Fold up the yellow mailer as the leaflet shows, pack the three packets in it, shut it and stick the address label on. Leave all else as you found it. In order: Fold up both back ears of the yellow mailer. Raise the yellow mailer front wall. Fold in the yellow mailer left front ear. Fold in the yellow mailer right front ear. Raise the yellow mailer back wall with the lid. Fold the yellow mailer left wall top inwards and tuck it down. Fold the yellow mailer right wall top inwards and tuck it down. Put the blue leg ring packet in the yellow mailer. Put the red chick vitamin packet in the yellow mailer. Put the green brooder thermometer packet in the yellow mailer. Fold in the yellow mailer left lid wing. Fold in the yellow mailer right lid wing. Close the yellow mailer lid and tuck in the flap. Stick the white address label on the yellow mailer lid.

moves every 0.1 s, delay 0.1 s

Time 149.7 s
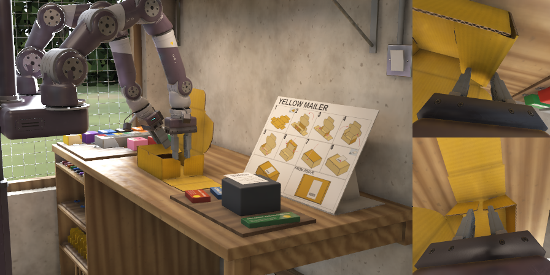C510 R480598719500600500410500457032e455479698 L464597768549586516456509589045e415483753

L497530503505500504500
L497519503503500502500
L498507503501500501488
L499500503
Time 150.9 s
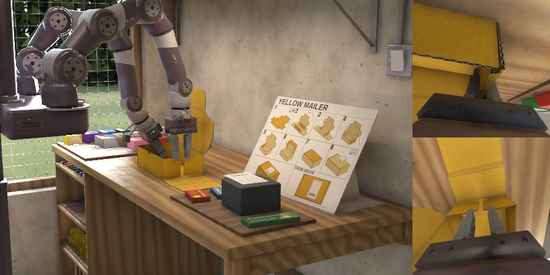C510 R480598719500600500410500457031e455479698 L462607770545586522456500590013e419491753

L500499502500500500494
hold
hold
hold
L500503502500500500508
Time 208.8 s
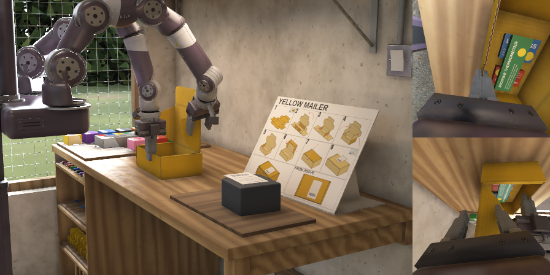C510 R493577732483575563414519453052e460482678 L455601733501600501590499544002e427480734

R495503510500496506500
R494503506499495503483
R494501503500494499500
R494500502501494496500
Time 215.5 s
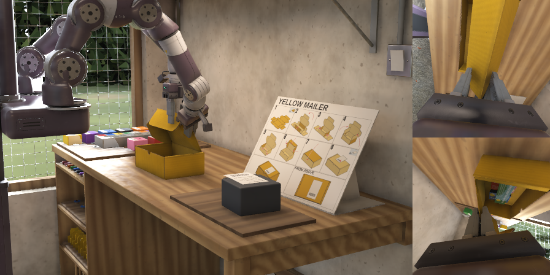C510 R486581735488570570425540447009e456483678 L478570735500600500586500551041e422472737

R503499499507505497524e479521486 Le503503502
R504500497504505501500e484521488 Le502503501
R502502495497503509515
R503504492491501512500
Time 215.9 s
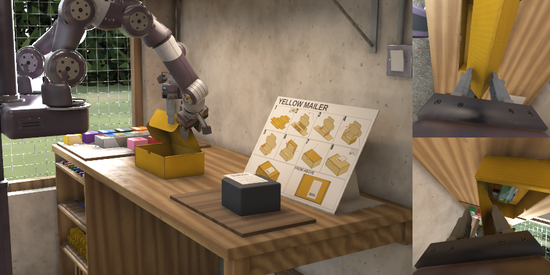C510 R487580734492566575423543453046e450489675 L477570735500600500586500551040e422472737

R503506488488501512497 L499502501500500501503
R506505483488502508500
R512503479489503502475 L499501501500501500497
R521505486 L499501501
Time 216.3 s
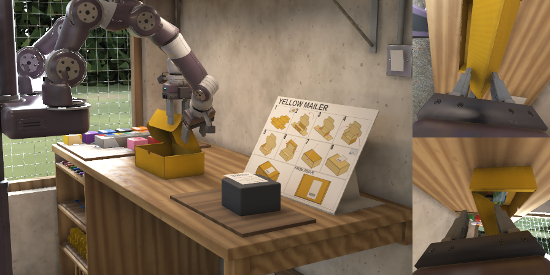C510 R489583729482574565416523450058e455489675 L477571735499600500586501551044e422473737

R528509499499500500476
R531514510501499502500 L499501501500500500496
R530517518502499503490e532528512 L499501501500500500509e501501501
R519521523503499503500e528527515 L499501501500500500490
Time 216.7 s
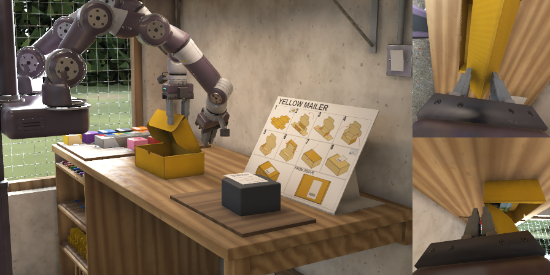C510 R500586727482577561416520450010e462495676 L477571735499600500586501551043e422473737

R506525527503500502500e517527516 L499501501500500500509
R494525528503500502500e508526516 L499501501
R486525527503500502500
R484517517503500501500
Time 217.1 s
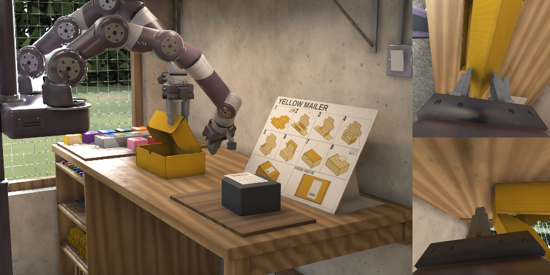C510 R504598739477573564416517449000e470506682 L477571735499600500586501551042e422473737

R485508504
R489501497
hold
hold
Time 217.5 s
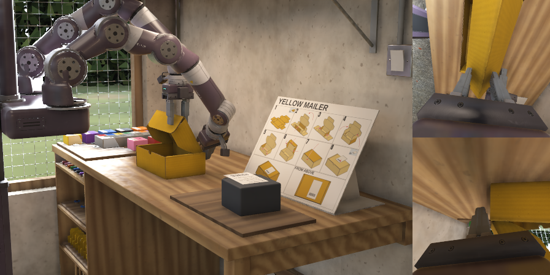C510 R499601741476572565415518450000e469509684 L477571735499600500586501551042e422473737

hold
hold
hold
L497504502503500495500
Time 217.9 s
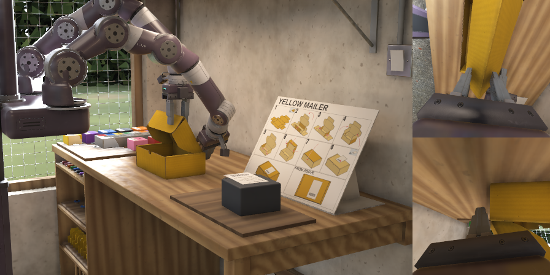C510 R499601741476572565415518450000e469509684 L477571735499600500586501551042e422473737

L494508502506500490500
L492510501508500488500
L492510501507500487500
L493509501505501487500
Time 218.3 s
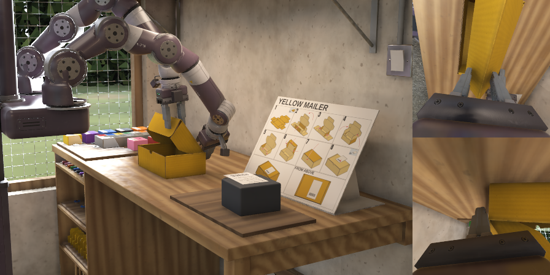C510 R499601741476572566415518450000e469509684 L475574735512599507585486550043e420469735

L495509500501502487500
L495509498494503488500
L495509498490504488500
L496508500493504488500
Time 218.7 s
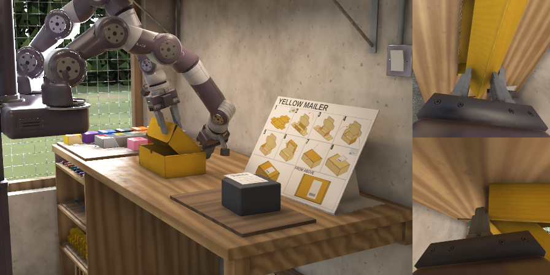C510 R499601741476572566415518450000e469509684 L472577734528596506584473548043e416466734

L497508501498503487500
L497508500500502487500
L497508500501501487500
L498508500500502487500
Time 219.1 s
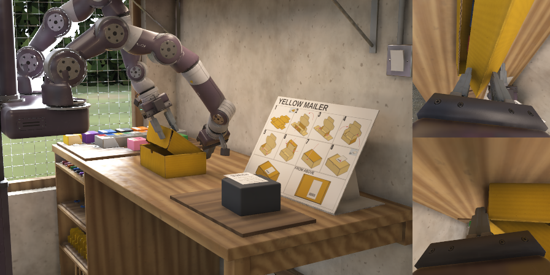C510 R500601741477572565415518450000e469509684 L470580733547588497579459546043e416466736

R497501500 L498509499501503487500
L498509499504501489500
L498509499507499492500
L498509499510496494500
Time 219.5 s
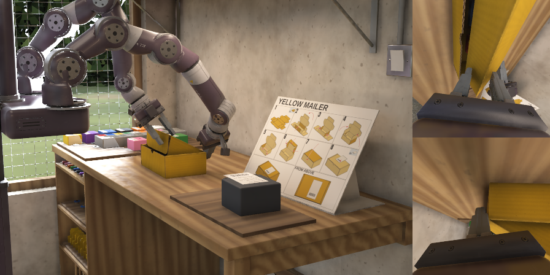C510 R500601741477572565415518450000e469509684 L469584732560580499572446543043e418471735

L499509499511495495500
L499506499508497497500
hold
hold
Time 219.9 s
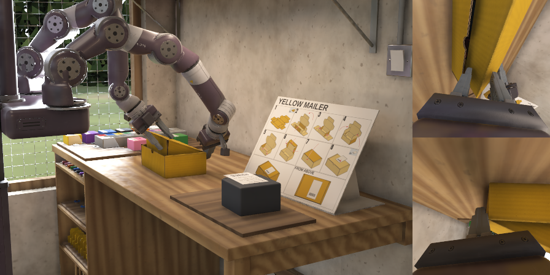C510 R500601741476572565415518450000e469509684 L468587732564576511567437539043e420476727

hold
R505496498498502498500 L502501500496506502509
R512491495495504496500 L502502500493510505524
R513488489491507491500 L499504501493508508500
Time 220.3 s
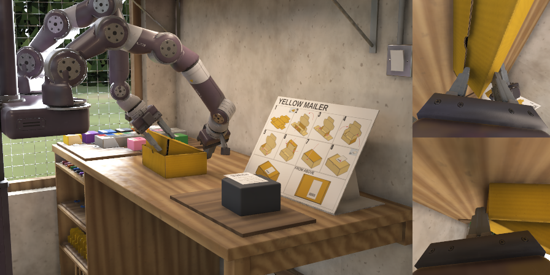C510 R501600740479573564415518451000e469508684 L468587732563578506571440538065e421475728

R509489483486511487510 L494507499496504508503
R504491482483512485507 L493508498498502505500
R501493483481512484500 L493508498
R501495484480512484500 L495508499
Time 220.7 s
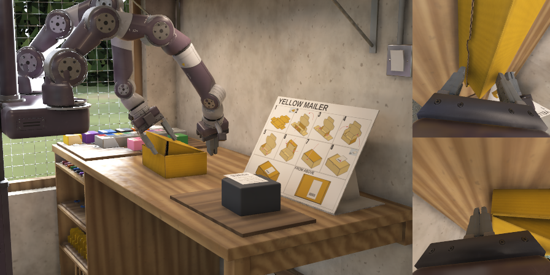C510 R505596733501587550412525459004e464496684 L467590731556583498577448536070e421475733

R502494484481511485505 L495509499
R502491479487509488500 L496512499
R502489473493508492509 L496514499500500501500
R502490470495508494500 L497514499501499501500
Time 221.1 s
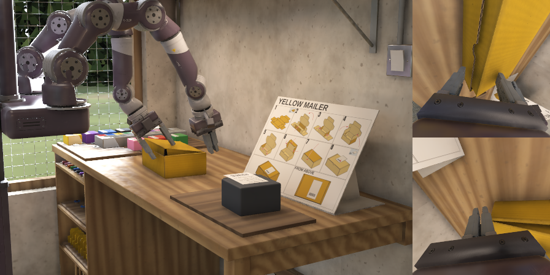C510 R506594726524593528412533466013e457485689 L466595731556583498578448536070e423478733

R503492471494508494500 L498513499502498501500
R503491468494508494510 L498511499502498501500
R504488456497509494500 L498506500501499501500
R506485445499510494510 L498503500
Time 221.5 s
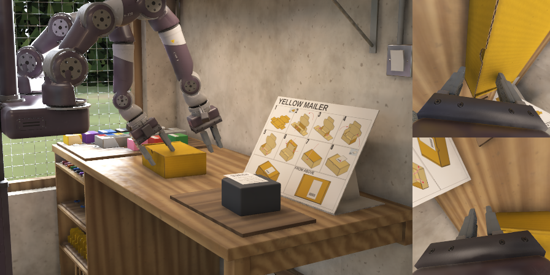C510 R508590713534592518411538473023e457476687 L465599731555583501577448536070e425483731

R507483438500511494500
R507483436500511493509
R507483436500511492500
R507482435499511491504
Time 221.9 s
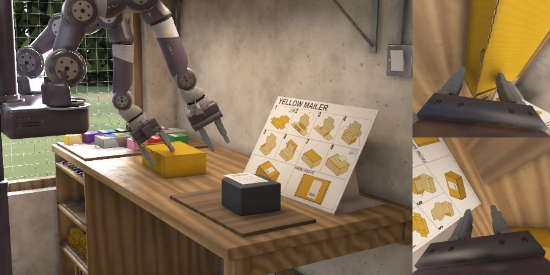C510 R511583691544589513412546485042e452472673 L465599731556583502577448536070e426483730

R508482436498511490500
R508482437498511489500
R508482439500509489500
R507483443502507489500
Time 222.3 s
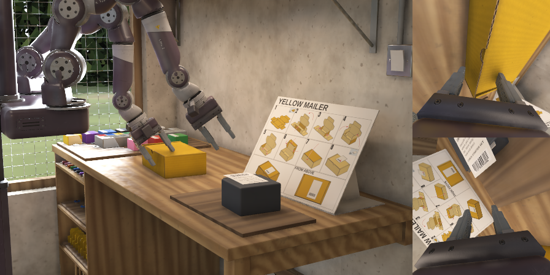C510 R514576665557582505418557498046e448468660 L465599731556583502577448536070e426483730

R506484447499508489500
R505486453495510490500
R503491471495508494500
hold
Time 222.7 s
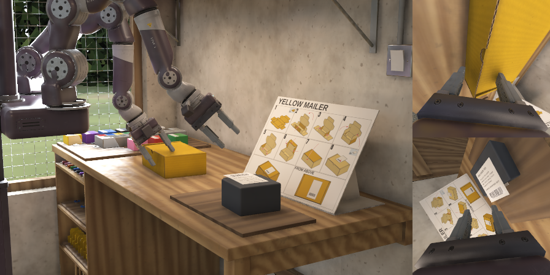C510 R517570644569572498428569506046e445466650 L465599731556583502577448536070e426483730

hold
hold
hold
R501505502500512499500
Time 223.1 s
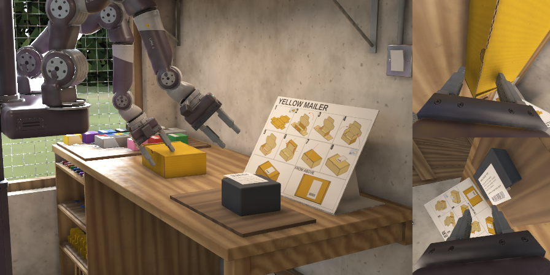C510 R517569641570571494430571507046e444467650 L465599731556583502577448536070e426483730

R503511505500524499500
R502515506500529500500
R502516506500530501500
R502516505500530501500
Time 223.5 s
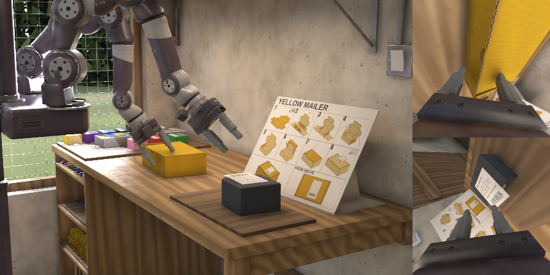C510 R519574642565570472436571529046e449470657 L465599731556583502577448536070e426483730

R501516506500530500500
R501515505500530500500
R501515505500530500500
R501515505500530500500
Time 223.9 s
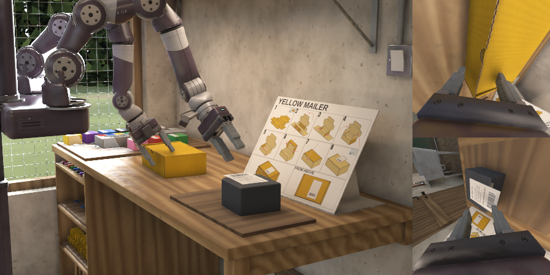C510 R521581645547571448453571553046e460477668 L465599731556583502577448536070e425483730

R500515506500528500500
R499509504500517500500
hold
hold
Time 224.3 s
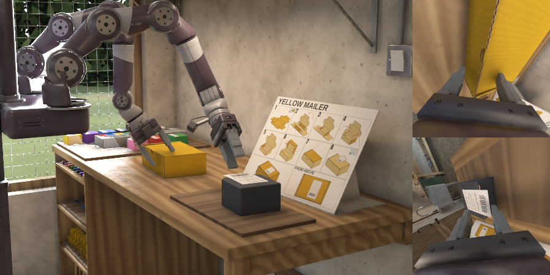C510 R521586646529571435471571564046e468486675 L465599731556583502577448536070e425483730

hold
R500507498
R501516494
R503518490
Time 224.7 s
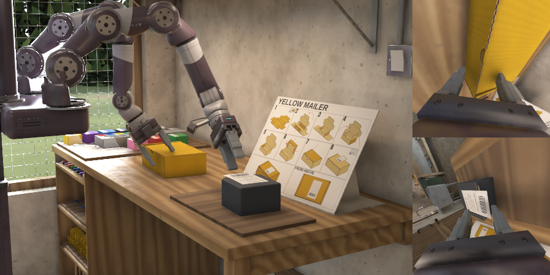C510 R521588646529571435471571565046e469487674 L465599731556583502577448536070e426483730

R504515488500500500488
R503507491
R501498494500500500479
R500493498
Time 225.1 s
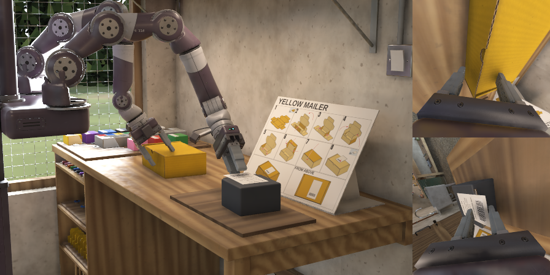C510 R523593642528571435471571565034e472492672 L465599731556583502577448536070e425483730

R499494500500499500489
R499495501
R499495502500500499488
R498495503
